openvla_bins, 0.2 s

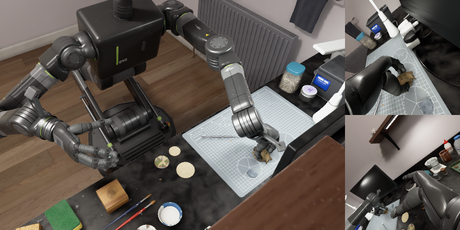R -155 57 691, 96 -7 27, 25 67 -70, 96, tips 15 -12 123, 21 106 124, 4 106 125, -13 107 122, -28 104 102. L 304 124 928, 4 73 68, -79 44 -43, 37, tips 15 -21 124, 24 -73 125, 6 -73 125, -10 -40 66, -22 -39 59. Camera 794, 0 -67 -74

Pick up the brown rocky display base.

128 128 128 128 128 128 255 128 128 128 128 128 128 128 128 128 128 128 128 128 128 128 128 128 129 128 128 128 83 128 126 128 128 131 128 128 132 128 128 128 128 128 128 128
